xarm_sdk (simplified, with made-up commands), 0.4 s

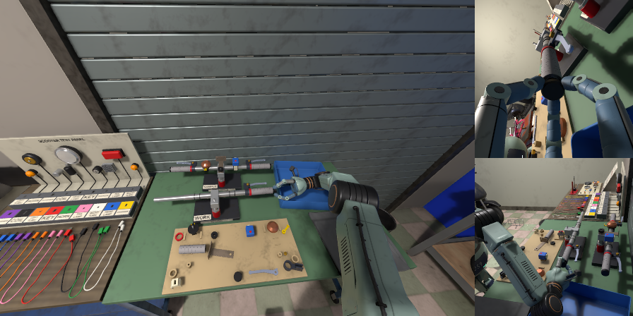R 554 2 113, -13 98 -13, 1 -13 -99, 25, tips 0 -22 146, 18 10 146, -17 9 146. Base. Camera 58 207 740, 77 -2 -64, -3 -100 0
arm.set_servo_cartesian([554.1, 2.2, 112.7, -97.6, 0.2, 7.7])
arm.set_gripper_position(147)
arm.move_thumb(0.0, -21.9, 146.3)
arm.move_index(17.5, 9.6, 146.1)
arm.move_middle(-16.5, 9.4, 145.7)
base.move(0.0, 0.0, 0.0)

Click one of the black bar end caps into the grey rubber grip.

arm.set_servo_cartesian([555.7, 7.0, 114.4, -96.1, 0.0, 5.6])
arm.set_gripper_position(60)
arm.move_thumb(0.0, -4.0, 138.3)
arm.move_index(-2.4, -2.9, 134.4)
arm.move_middle(2.2, -3.2, 134.2)
base.move(-0.2, -0.2, 0.0)
